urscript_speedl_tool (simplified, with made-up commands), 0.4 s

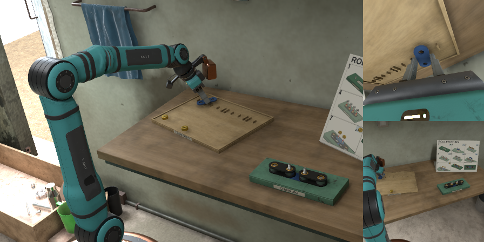R -38 913 1905, 39 91 12, -29 0 96, 33. Camera 1809, -7 46 88, 99 14 0

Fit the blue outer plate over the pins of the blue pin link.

speedl(in_tool([-0.018, -0.026, -0.036, 0.02, 0.00, 0.04]), a=5)
rq_move(255)
